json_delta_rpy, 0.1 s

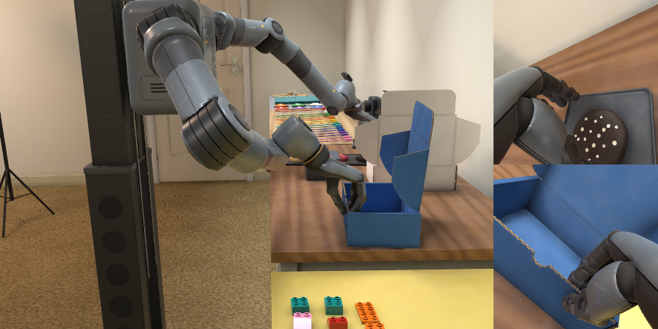R 447 -96 851, 11 2 -99, 99 7 11, 0, tips 18 37 123, 24 53 125, 6 52 124, -13 50 120. L 610 623 847, -2 2 -100, -87 -49 1, 96, tips 17 11 123, 28 -100 125, 6 -105 125, -18 -104 122. Base. Camera 297 -1220 1247, -7 97 -25, 100 6 -4

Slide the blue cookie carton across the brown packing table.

{"right": {"position": {"x": 0.0, "y": -0.6, "z": -0.1}, "grip": 0.01, "middle": {"middle_x": 0.0, "middle_y": 1.2, "middle_z": 0.0}, "ring": {"ring_x": 0.0, "ring_y": 0.9, "ring_z": 0.0}}, "left": {"position": {"x": 0.1, "y": -0.1, "z": -2.0}}}
